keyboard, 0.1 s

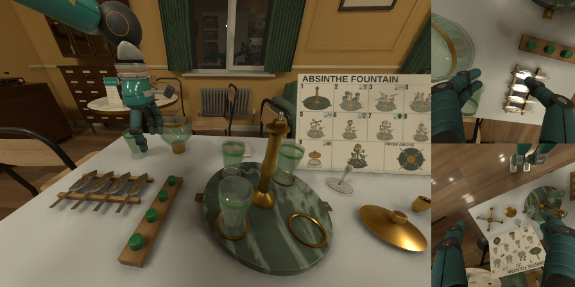R 343 -159 17, 0 100 0, -91 0 42, 126, tips 0 -75 146, 12 74 147, -12 74 147. L -178 180 347, 1 100 1, 3 1 -100, 74, tips 0 46 146, 12 -45 147, -12 -45 147. Base. Head 25 30. Camera 301, 0 50 87, 100 0 0

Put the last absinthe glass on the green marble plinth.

L> a19 r3 w14 q1
